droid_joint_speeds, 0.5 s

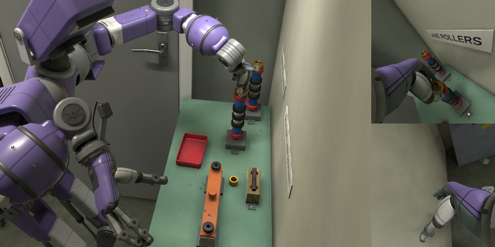R joints 42 94 13 144 63 -106 162, 396 -376 1258, 85 7 -52, -7 -97 -25, 96, tips 15 -12 123, 21 106 124, 4 106 125, -13 107 122. L joints 117 51 -102 93 60 -99 115, 542 344 1031, 0 0 -100, -27 -96 0, 33, tips 25 -21 124, 23 -70 125, 5 -67 125, -10 -41 61. Torso joints 474. Base. Camera 519 -823 1852, -11 75 -65, 99 15 0

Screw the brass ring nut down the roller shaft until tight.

[0.01, 0.01, 0.01, 0.01, 0.02, -0.01, 0.01, 0.00, 0.000, 0.000, 0.000, 0.000, 0.000, 0.000, 0.000, 0.000, 0.000, 0.000, 0.000, 0.000, 0.00, 0.05, 0.01, 0.06, -0.02, 0.03, -0.07, 0.82, -0.012, -0.010, -0.008, 0.000, 0.006, -0.003, 0.000, 0.001, -0.001, 0.000, -0.001, -0.005, -0.001, 0.000, 0.000, 0.000]
